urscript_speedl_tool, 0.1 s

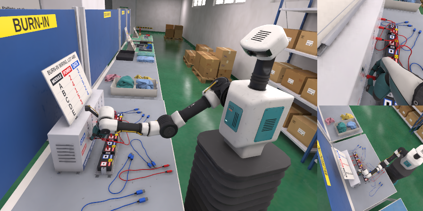R -321 669 864, -47 83 -29, 3 34 94, 0, tips 15 36 106, 19 56 108, 7 45 63, -10 43 56, -22 42 51. Base. Camera 1619, 3 44 90, 100 -8 0

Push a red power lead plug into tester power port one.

speedl(in_tool([0.011, -0.003, 0.011, 0.00, 0.00, 0.00]), a=5)
rq_move(255)
set_thumb([0.000, 0.000, 0.000])
set_index([0.000, 0.000, 0.000])
set_middle([0.000, 0.000, 0.000])
set_ring([0.000, 0.000, 0.000])
set_little([0.000, 0.000, 0.000])
set_base([0.000, 0.000, 0.00])
